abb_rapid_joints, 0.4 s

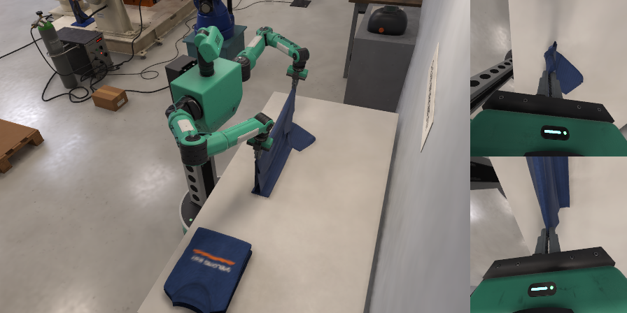R joints 112 38 -109 124 -71 80 -21, 426 -132 265, -13 -3 -99, 97 19 -13, 4. L joints 88 105 -81 134 100 -101 -49, 292 475 268, -13 -2 -99, 97 19 -14, 4. Torso joints 677. Base. Camera 1110 -1150 1429, -46 57 -69, 81 58 -7
T_ROB_R: MoveAbsJ [112.0,38.1,-108.7,123.5,-70.9,79.6,-21.5], vmax, fine, tool0;
T_ROB_R: g_MoveTo 4.4;
T_ROB_L: MoveAbsJ [87.8,105.1,-80.7,134.2,100.2,-100.8,-48.9], vmax, fine, tool0;
T_ROB_L: g_MoveTo 3.8;
Set_torso [676.6];
Set_base [0.0,0.0,0.0];

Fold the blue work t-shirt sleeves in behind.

T_ROB_R: MoveAbsJ [112.2,38.3,-108.6,123.7,-70.7,79.8,-21.4], vmax, fine, tool0;
T_ROB_R: g_MoveTo 6.1;
T_ROB_L: MoveAbsJ [87.8,105.6,-80.6,134.5,100.3,-100.9,-49.0], vmax, fine, tool0;
T_ROB_L: g_MoveTo 5.2;
